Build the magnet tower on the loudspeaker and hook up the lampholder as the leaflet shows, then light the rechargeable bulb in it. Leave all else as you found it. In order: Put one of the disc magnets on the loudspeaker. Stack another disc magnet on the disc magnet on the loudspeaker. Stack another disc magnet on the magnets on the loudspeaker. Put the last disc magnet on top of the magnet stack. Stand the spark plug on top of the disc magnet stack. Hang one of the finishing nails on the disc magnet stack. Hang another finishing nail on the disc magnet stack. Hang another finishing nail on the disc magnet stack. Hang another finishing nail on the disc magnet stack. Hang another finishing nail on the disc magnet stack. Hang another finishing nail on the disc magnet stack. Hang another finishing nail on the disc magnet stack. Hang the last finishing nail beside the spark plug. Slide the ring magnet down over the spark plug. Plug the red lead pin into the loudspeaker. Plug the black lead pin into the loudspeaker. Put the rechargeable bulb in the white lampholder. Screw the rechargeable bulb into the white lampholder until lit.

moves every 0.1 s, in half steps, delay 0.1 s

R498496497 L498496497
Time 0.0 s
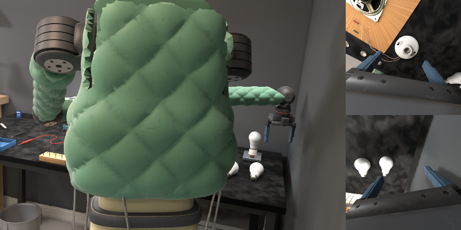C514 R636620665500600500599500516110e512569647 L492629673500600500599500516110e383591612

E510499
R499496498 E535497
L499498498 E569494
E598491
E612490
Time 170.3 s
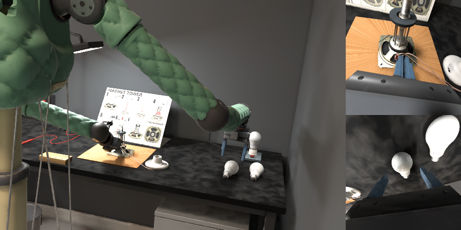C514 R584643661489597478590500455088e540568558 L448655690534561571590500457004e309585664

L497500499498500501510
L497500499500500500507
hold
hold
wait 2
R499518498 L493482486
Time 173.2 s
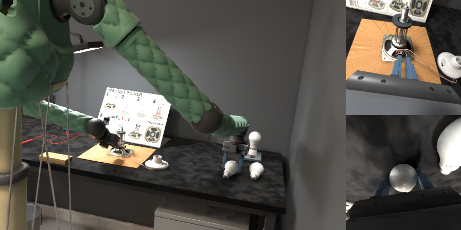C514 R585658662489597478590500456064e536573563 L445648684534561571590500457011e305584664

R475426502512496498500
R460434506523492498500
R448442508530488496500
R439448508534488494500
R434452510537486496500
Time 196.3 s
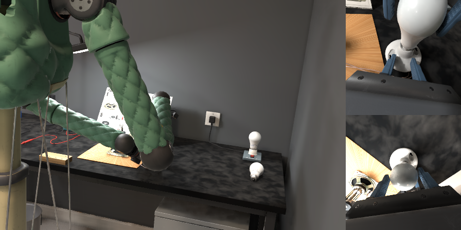C514 R496638672500600500573500432076e497604547 L491658667556557560573499432040e342588658

R497496499500382500500
R497496499500386500500
R498496501501388502500
R497496499501386502500
R497496499501386502500
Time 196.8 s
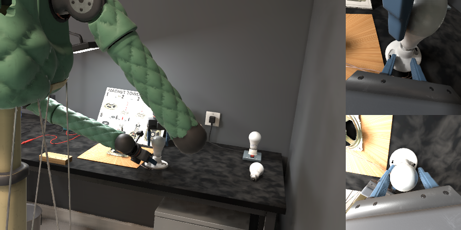C514 R496638672500600500596500529076e522587549 L491658667556557560573499432039e342588658

R499496498500384500500
R499496498500386500500e549448525
R497496499500386500500
R497496499501388502500
R500494500501384502500
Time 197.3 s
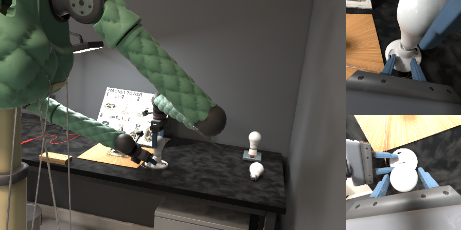C514 R496638672500600500522500598076e538572553 L491658667556557560573499432040e342588658

R497496499500388500500
R497496499500386500500
R497496499500386500500e521468522
R499496498500384500500
R497498499501386502500
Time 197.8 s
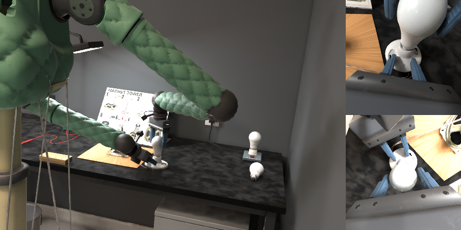C514 R496638672500600500428500569076e547560559 L491658667556557560573499432040e342588658

R497496499501394502500
R497496499500432500500
R497496499500472500500
hold
hold
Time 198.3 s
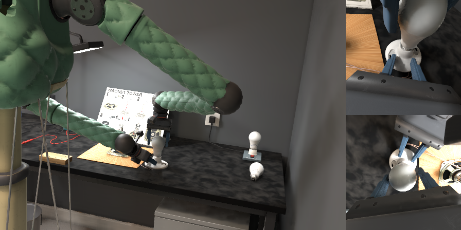C514 R496638672500600500401500514076e551553562 L491658667556557560573499432040e342588658

R497498499500502500484
hold
hold
hold
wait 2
R497496499502506499495
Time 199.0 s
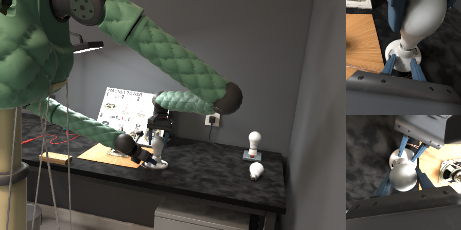C514 R496638672499600500401499515064e551553562 L491658667556557560573499432039e342588658

R497496499502544499500
R497496499500584500500
R497498499500608500500
R497496499500610500500e472544486
R497496499500610500500
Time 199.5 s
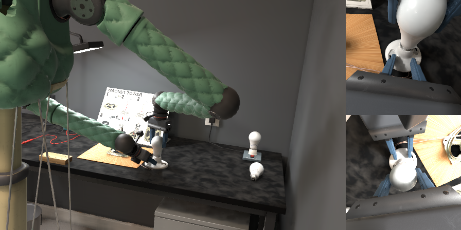C514 R496638672500600500428500569064e548557560 L491658667556557560573499432040e342588658

R497496499498608501500
R496496499498612501500
R497498499500610500500
R497496499500608500500
R497496499498608501500e453556487
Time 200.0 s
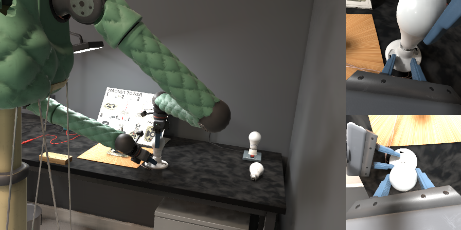C514 R496638672500600501518499598064e541568555 L491658667556557560573499432040e342588658

R496496499498610501500
R496496499498610501500
R496496499498610501500
R496496499498610501500
R496496499498608501500e424564495
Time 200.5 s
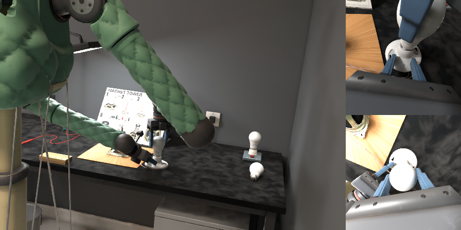C514 R496638672500600501593499538064e528582549 L491658667556557560573499432040e342588658

R496496499499610503500
R496496499501610502500
R496496499501606502500
R496496499501588502500
R496496499501566502500
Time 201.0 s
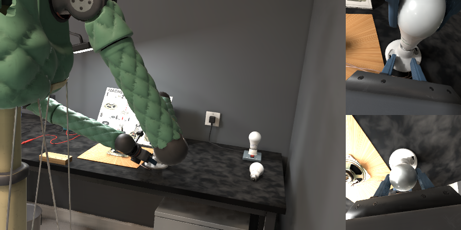C514 R496639672501600500583499445064e508598547 L491658667556557560573499432040e342588658

R497496499501558502500
R497496499501556502500
R496496499501554502500
R496496499501554502500
R496496499503554501500
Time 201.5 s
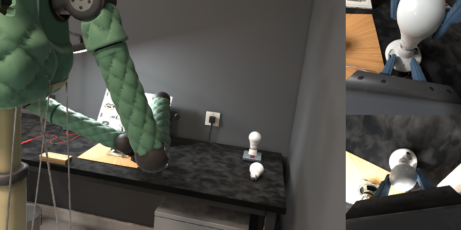C514 R496639672500600499544499410064e492606548 L491658667556557560573499432040e342588658

R496496499503554501500
R496496499503554501500
R496496501503554501500
R498496501502554499500
R496496501502556499500
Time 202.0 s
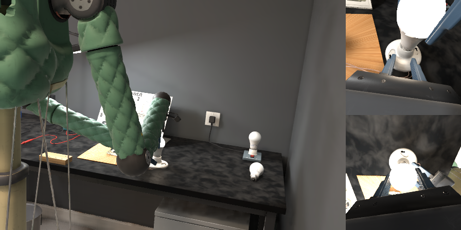C514 R496639672500600499496499400064e477612550 L491658667556557560573499432040e342588658

R496496499502556499500 L496510501
R497496499500492500500
hold
hold
hold
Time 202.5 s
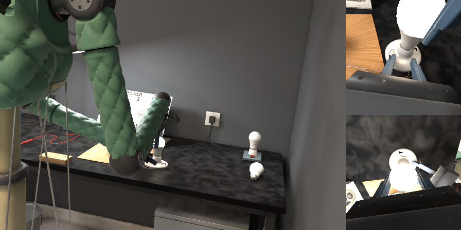C514 R496639672500600499484499401064e471614552 L491658667556557560573499432040e343588658

hold
R497496499500498500531
hold
hold
hold
R497494499 L496506499
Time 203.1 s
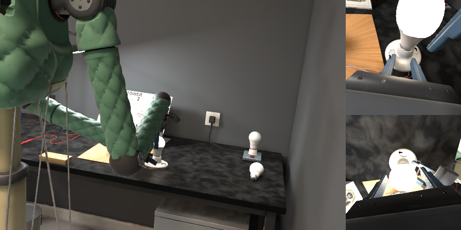C514 R496639671500600499484499401095e471614552 L491658667556557560573499432040e343588658

R498470501508498497500 L492490494
R499440504517496494500e513496493 L485468488
R501410504525494493500e516496486 L474444475
R506396500532492493500e517494481 L463434462e471490519
R535412484531486491500 L456434454e467494516
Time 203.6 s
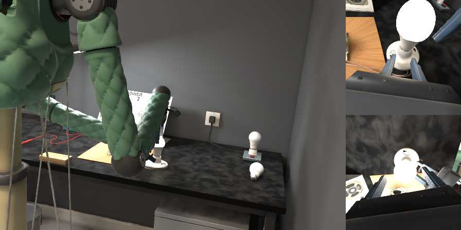C514 R497628673503599510487510401095e472613549 L488652664556558560573500432040e339587660

R565438469529482492500 L456434452e468496511
R587460457525480493500 L456440454e467498509
R594470452525478491500 L459442455e471496508
R577478460521482493500 L465456466e479498505
R554482473515486495500 L474466475e486498503
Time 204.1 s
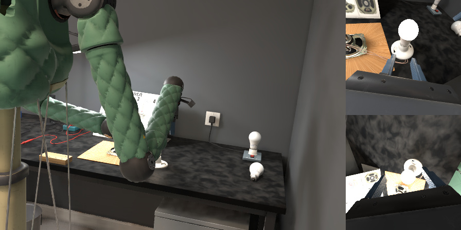C514 R514612665505593536505535407095e483609532 L477636652555558560573500432040e330586663

R527488486 L485482486
R507494495 L492492496
R499498498
hold
hold
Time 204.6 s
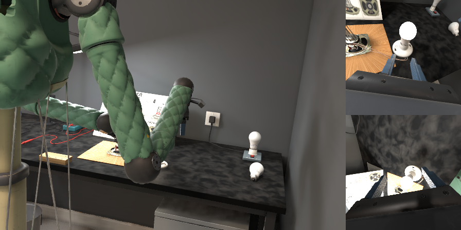C514 R521610661505591542511541410095e486607525 L474632649555558560573500432040e327586663

hold
L499498496
R499498496
hold
hold
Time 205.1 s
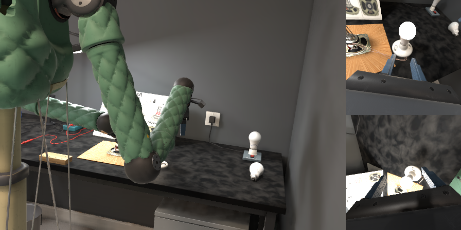C514 R522610661505591542511541410095e486607525 L474632649555558560573500432040e328586663

hold
hold
hold
hold
hold
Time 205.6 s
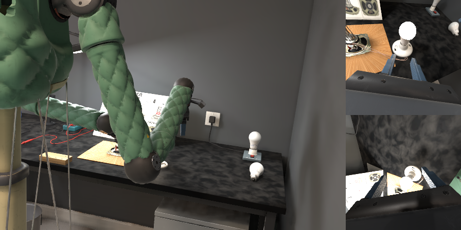C514 R522611661505591542511541410095e486607525 L474632649555558560573500432040e328586663

hold
hold
hold
hold
hold
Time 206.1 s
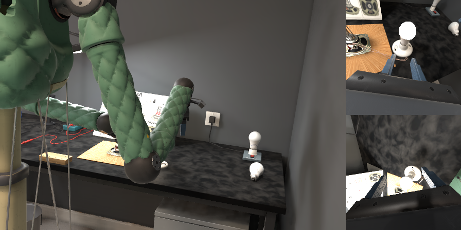C514 R522611661505591542511541410095e486607525 L474632649555558560573500432040e328586663

done
